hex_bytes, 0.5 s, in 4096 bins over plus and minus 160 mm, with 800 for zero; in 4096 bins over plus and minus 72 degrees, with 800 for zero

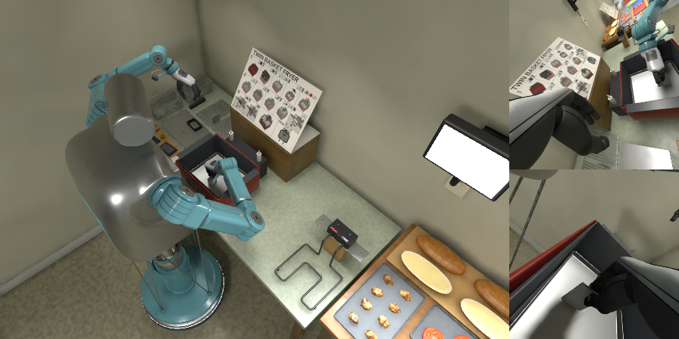R -200 1249 947, -3 100 9, -63 -8 77, 0, tips 14 41 124, 21 51 126, 6 54 125. L -304 1007 1223, 0 100 0, -99 0 15, 34, tips 15 -22 125, 21 -71 126, 4 -71 125. Base. Camera 2139, -1 78 62, 100 1 0

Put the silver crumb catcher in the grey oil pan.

80A7F57F4800801823FFF800800800800800800800800800800800800800800800A5C800800800800800800800800800800800800
